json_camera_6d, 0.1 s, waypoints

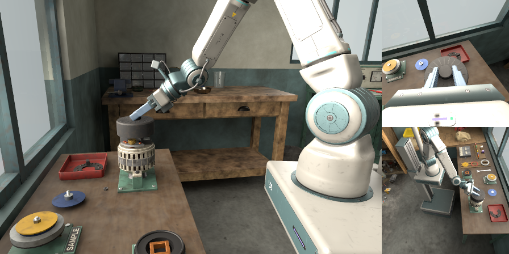R -171 -38 839, -81 55 18, 3 -27 96, 34. Base. Camera 412, 2 -96 -27
{"arm": {"position": [-0.171, -0.038, 0.839], "rotation": [-0.579, -0.791, -0.198, 0.034, -0.266, 0.963], "gripper": 0.034}, "base": [0.000, 0.000, 0.000]}

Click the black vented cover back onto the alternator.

{"arm": {"position": [-0.170, -0.033, 0.840], "rotation": [-0.578, -0.793, -0.192, 0.046, -0.266, 0.963], "gripper": 0.000}, "base": [0.000, 0.000, 0.000]}
